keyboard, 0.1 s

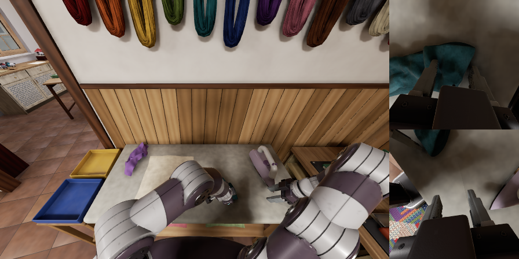R 381 665 298, -45 86 23, 47 1 88, 50. L 185 737 330, 32 88 33, 17 29 -94, 59. Base. Camera 1627, 0 63 77, 100 0 0

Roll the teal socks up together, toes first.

L> f1 w1
